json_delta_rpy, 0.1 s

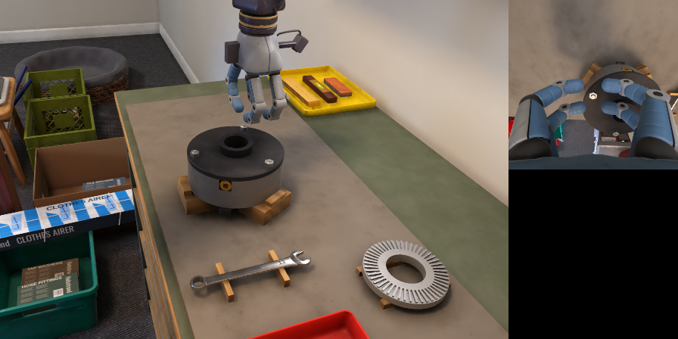R 874 270 125, 0 1 -100, 8 -100 -1, 22, tips 18 -19 131, 18 19 131, -18 19 131, -18 -19 131. Base. Camera 617 -377 483, 31 77 -56, 94 -35 4

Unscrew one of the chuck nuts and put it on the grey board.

{"arm": {"position": {"x": 0.5, "y": -0.1, "z": -5.5}, "rotation": {"roll": 0.0, "pitch": 0.0, "yaw": -1.7}, "grip": 0.17}}
